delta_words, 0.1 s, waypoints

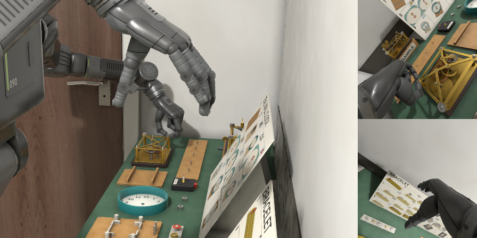R -19 186 715, 0 100 0, 99 0 -13, 96, tips 15 -12 123, 21 106 124, 4 106 125, -13 107 122, -28 104 102. L -21 568 1704, 0 100 0, -85 0 53, 3, tips 19 -34 106, 19 -59 109, 7 -45 63, -10 -42 56, -22 -42 51. Base. Camera 621, 1 28 96, 100 -2 0

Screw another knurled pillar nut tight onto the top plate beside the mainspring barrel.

R right 1 tipaway 0t500500500 L right 0 tipaway 0 close 2t500501500i500500500m500500500r500500500l501501500 B500500499
